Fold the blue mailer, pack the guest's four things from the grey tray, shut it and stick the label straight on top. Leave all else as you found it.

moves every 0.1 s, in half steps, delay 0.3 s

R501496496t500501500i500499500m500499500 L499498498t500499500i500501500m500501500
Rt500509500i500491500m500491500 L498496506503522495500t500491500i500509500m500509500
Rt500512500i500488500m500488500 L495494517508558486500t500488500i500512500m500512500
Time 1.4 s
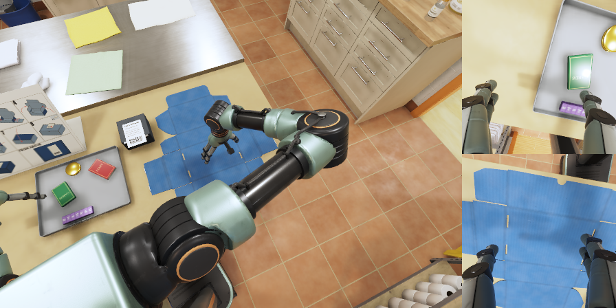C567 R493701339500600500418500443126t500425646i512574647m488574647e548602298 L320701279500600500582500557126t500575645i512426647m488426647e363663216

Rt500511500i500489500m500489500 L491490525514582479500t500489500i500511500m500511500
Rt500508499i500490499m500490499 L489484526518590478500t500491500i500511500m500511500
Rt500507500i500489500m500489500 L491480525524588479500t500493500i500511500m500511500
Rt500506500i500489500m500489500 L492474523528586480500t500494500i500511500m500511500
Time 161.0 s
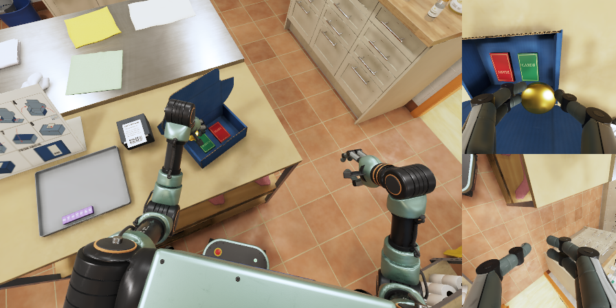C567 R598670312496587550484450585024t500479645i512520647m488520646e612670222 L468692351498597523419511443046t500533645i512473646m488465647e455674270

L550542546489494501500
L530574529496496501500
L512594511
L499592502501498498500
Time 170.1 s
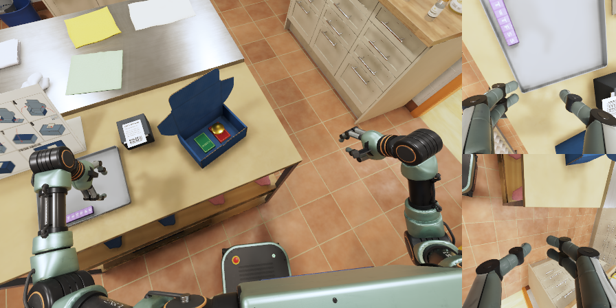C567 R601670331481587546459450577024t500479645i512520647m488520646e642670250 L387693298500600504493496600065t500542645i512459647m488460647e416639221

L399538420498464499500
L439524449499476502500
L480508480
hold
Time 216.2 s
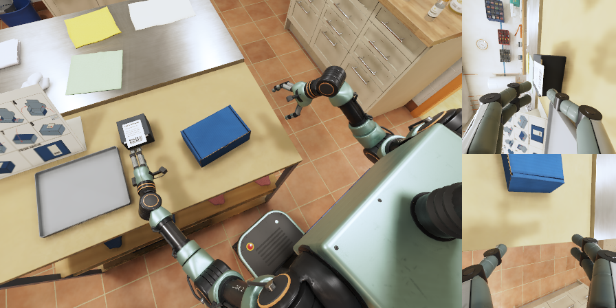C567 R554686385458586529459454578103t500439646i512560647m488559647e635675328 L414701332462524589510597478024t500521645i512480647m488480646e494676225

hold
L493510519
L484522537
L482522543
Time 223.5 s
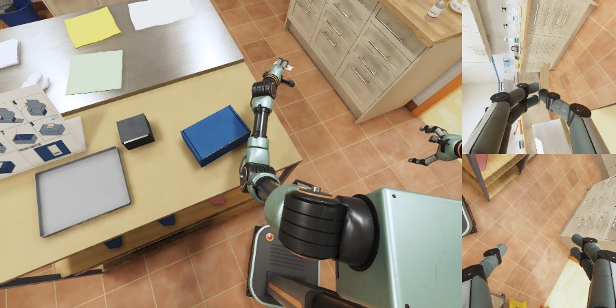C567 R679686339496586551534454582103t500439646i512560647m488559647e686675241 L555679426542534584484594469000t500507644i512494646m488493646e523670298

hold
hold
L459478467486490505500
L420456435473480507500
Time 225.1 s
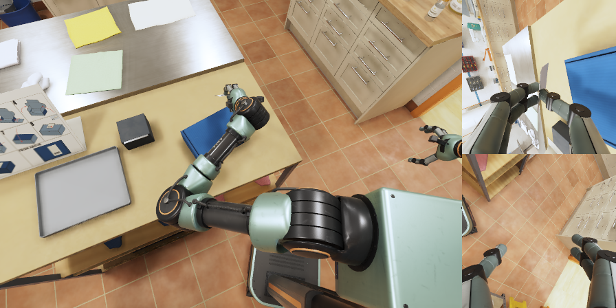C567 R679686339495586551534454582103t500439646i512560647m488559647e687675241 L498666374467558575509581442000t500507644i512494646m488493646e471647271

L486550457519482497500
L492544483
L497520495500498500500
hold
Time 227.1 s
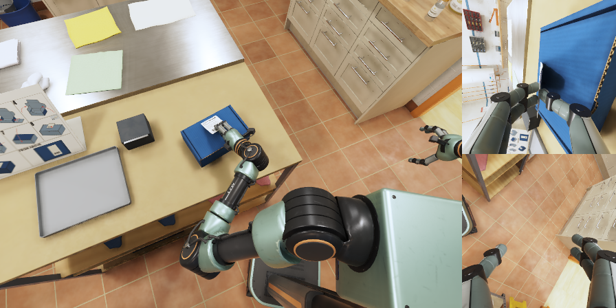C567 R679686339496586551534454582103t500439646i512560647m488559647e686675241 L492693356450551570530586459000t500507644i512494646m488493646e485663244

L502512494481500487500
hold
hold
hold
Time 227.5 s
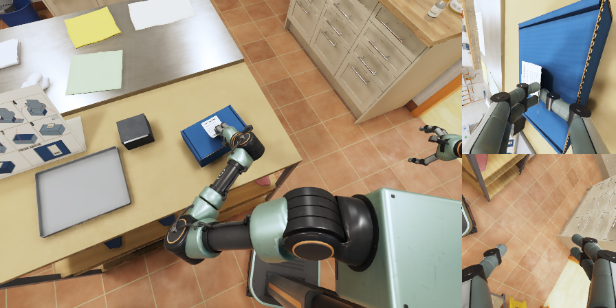C567 R679686339496586551534454582103t500439646i512560647m488559647e686675241 L492698355459571557541571442000t500508644i512494646m488493646e476655253

hold
L499500502485500488500t500496499
L497500505467500477500t500498499i500502499m500502499
L494498509460500471500t500500499i500499500m500499500
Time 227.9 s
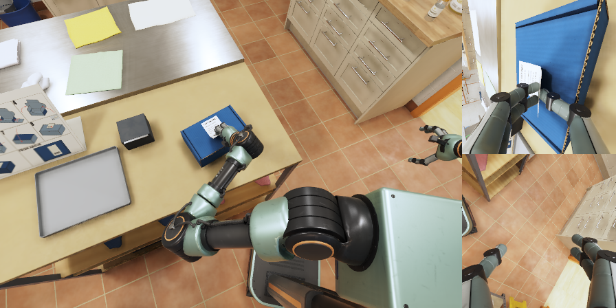C567 R679686339496586551534454582103t500439646i512560647m488559647e686675241 L492699355460572557542569442000t500508644i512494646m488493646e475654254

L494500507458500470500t500502500i500498500m500498500
L495500505460500471500t500503500i500497500m500497500
L495502505460500471500t500505501i500496500m500496500
L493506504462500471500t500511501i500490500m500491500
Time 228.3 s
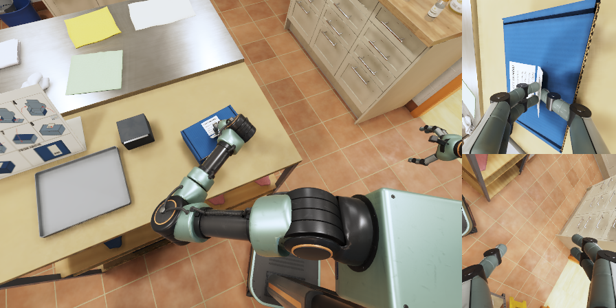C567 R679686340496586550534454582103t500439646i512560647m488559647e686675241 L492699356472588539551548429000t500508644i512493646m488493646e469646263

L495510505462500471500t500513501m500491501
L497514505462500473500t500512501i500492501
L499514504465500476500t500508500
L502508501479500484500t500505500m500498500
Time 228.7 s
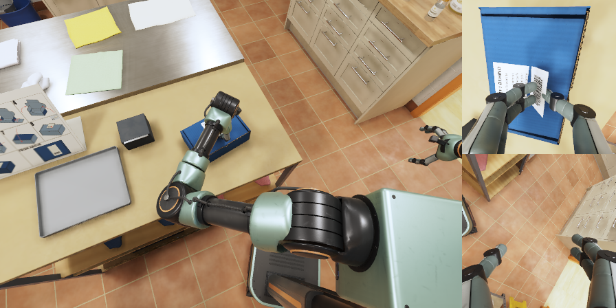C567 R679686339496586551534454582103t500439646i512560647m488559647e686675241 L491700357492599512558514420011t500515645i512487646m488487646e471646273

Lt500502500
L504504493498500499500t500499500i500501500m500501500
Lt500494498i500503499m500503499
Lt500493498i500504499m500504499
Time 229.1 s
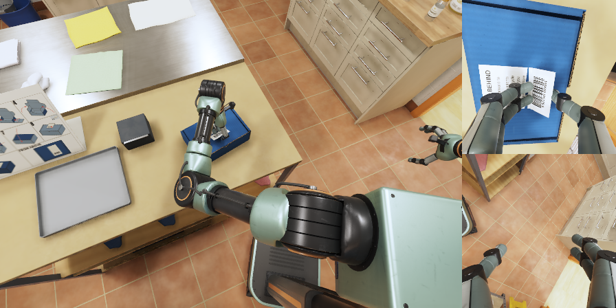C567 R679686340496586551534454582103t500439646i512560647m488559647e686675241 L491702358506599492558490419024t500524645i512483646m488483646e479652283

hold
L504504493t500499500i500499500m500500499
L507504487t500506501i500492501m500492501
L510504484t500511502i500486501m500487501
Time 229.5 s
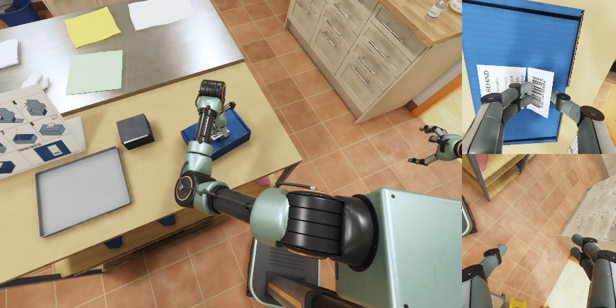C567 R679686339496586551534454582103t500439646i512560647m488559647e686675241 L491702357506599491558489419021t500521644i512483646m488483646e479652284

L508502484t500512501i500485501m500487501
Lt500513502i500483502m500485502
L502502492t500510501i500484502m500485502
Lt500502500i500487501m500488501
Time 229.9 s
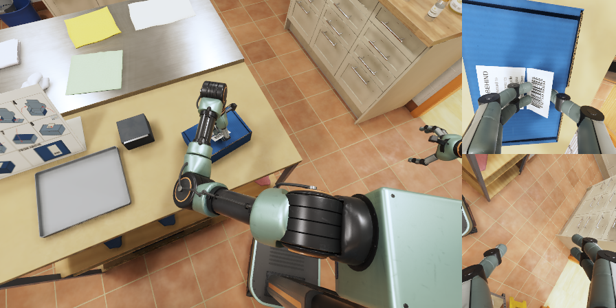C567 R679686339496586551534454582103t500439646i512560647m488559647e686675241 L492702356506599491558489419026t500523645i512480645m488480645e479652282

Li500489501m500489501
L499506498
L505506487t500499500
L512506476m500494502
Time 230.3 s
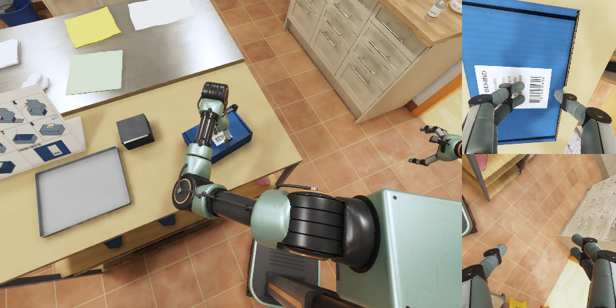C567 R679686339495586551534454582103t500439646i512560647m488559647e686675241 L493701354506599491558489419047t500534646i512469646m488469646e478652281

L517508467498502499500i500496502
L520510464i500501501m500501501
L522510462495500497500i500505500m500507501
L519510466495500497500i500508500m500511501
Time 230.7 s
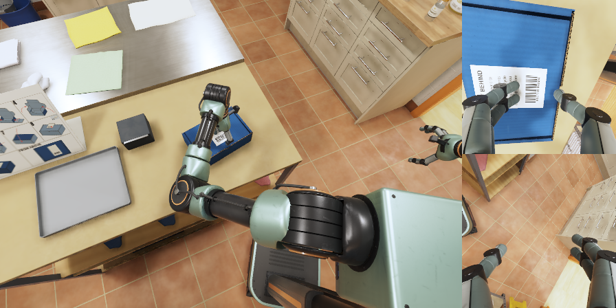C567 R679686340496586551534454582103t500439646i512560647m488559647e686675241 L495701352506600492558490419055t500532646i512461646m488460647e477651280

L500510492i500510500m500512501
L482510520i500506500m500514500
L474508535m500512500
L471506540m500506500
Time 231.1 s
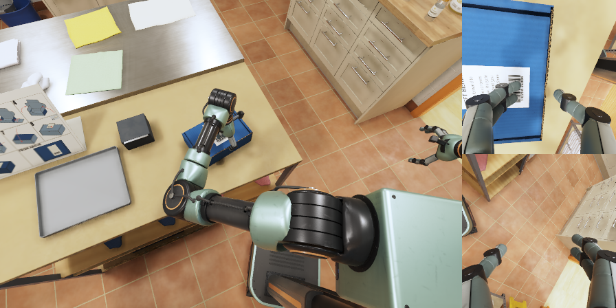C567 R679686339496586551534454582103t500439646i512560647m488559647e686675241 L498701347505600492557490418053t500532646i512465647m488459647e474649276

L468504541500500500500i500496500
L469504539m500498501
L467502541501500502500i500493501m500495501
L469502539i500493502m500493501
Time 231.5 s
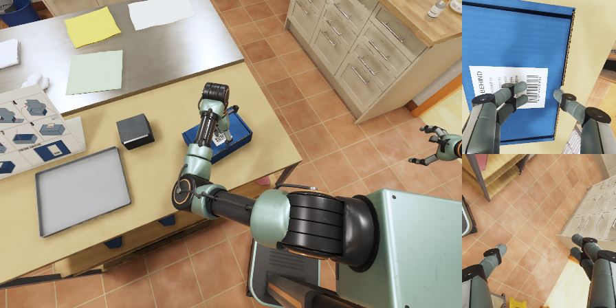C567 R679686339496586551534454582103t500439646i512560647m488559647e686675241 L493702354507599490557488419040t500532646i512474646m488476646e478652281

L479504524i500493502m500491501
L492504508i500493502m500491501
Li500492502m500491501
Li500492502m500491501
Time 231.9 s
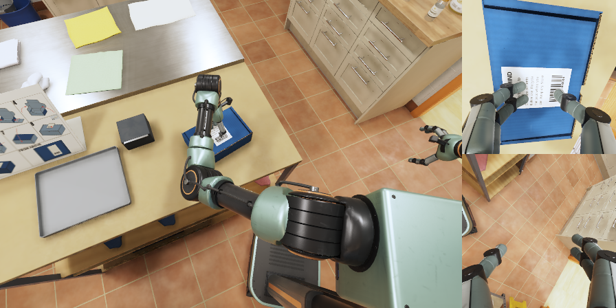C567 R679686339496586551534454582103t500439646i512560647m488559647e686675241 L488701363507599490556488418042t500532646i512472646m488475646e483653289

L497502497501498502500t500503500i500488501m500489501
L498484493507498506500t500507500i500483501m500484501
L497464487512500511500i500483500m500485500
L498458477515502521500i500495500m500495500
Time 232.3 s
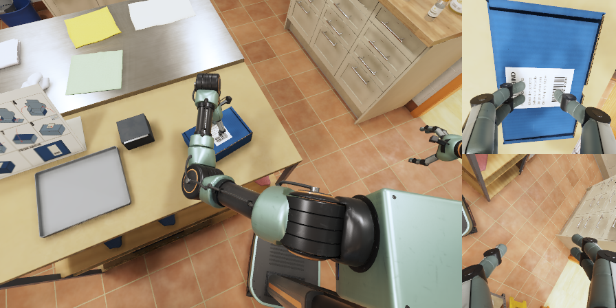C567 R679686339496586551534454582103t500439646i512560647m488559647e686675241 L487701363506599491556489418045t500532646i512471646m488470646e483653290

L500464467517502529500i500504499m500503499
L501472463518500534500m500506500
L501474465519500532500i500505500
L498474467519502532500
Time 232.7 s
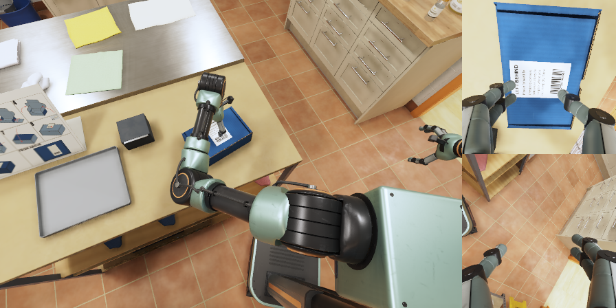C567 R678686340496586550534454582103t500439646i512560647m488559647e686675241 L486695360495600499557502418066t500539646i512455647m488456647e477650284

L498476467519502532500
L498476467519502532500i500501500
L499474465518502534500
L497474464518502534500
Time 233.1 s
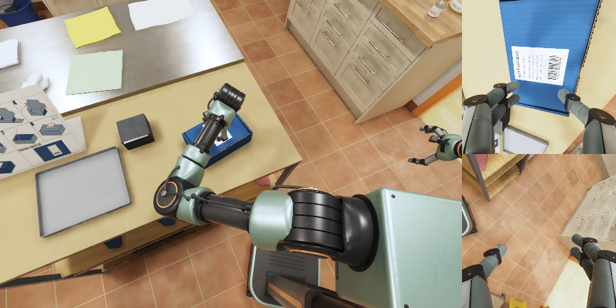C567 R679686339496586551534454582103t500439646i512560647m488559647e686675241 L486690354472595513552527419061t500539646i512461647m488461647e470643275

L498476462519502532500
L497476464519502532500
L498478467519502532500
L498478467520500534500
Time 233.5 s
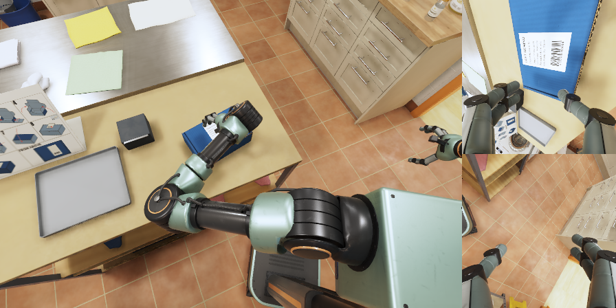C567 R679686339496586551534454582103t500439646i512560647m488559647e686675241 L485684347451583526542549424060t500539646i512462647m488462647e466640269

L497478466519500532500
L496484476511500520500
L499492489504500509500
L499498498
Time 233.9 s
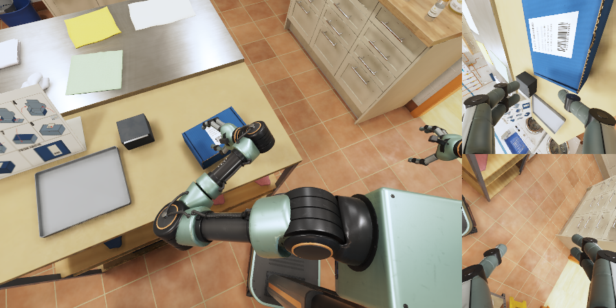C567 R679686339496586550534454582103t500439646i512560647m488559647e686675241 L484680341434565537528568432060t500539646i512462647m488462647e470648260

hold
hold
hold
hold
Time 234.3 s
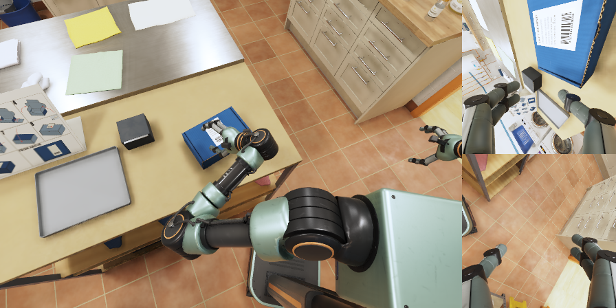C567 R679686339496586551534454582103t500439646i512560647m488559647e686675241 L484678339430559539523571434060t500539646i512462647m488462647e474653255

hold
hold
hold
hold
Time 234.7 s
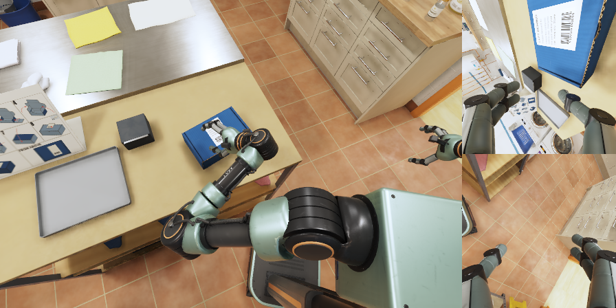C567 R679686339496586551534454582103t500439646i512560647m488559647e686675241 L484678339430559539523571434060t500539646i512462647m488462647e474653255

hold
hold
hold
hold
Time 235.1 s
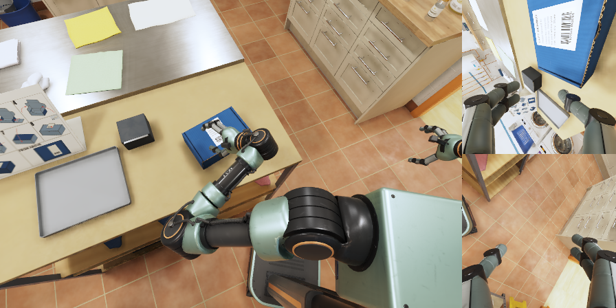C567 R679686339496586551534454582103t500439646i512560647m488559647e686675241 L484678339430559539523571434060t500539646i512462647m488462647e474653255

hold
hold
hold
hold
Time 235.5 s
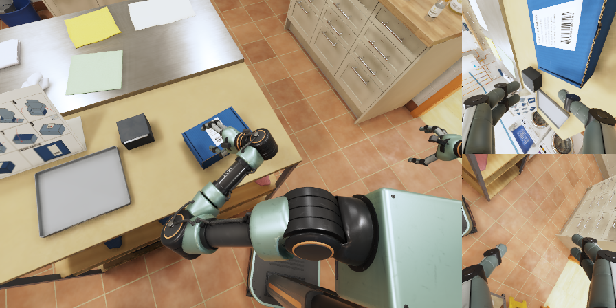C567 R679686339496586551534454582103t500439646i512560647m488559647e686675241 L484678339430559539523571434060t500539646i512462647m488462647e474653255

done
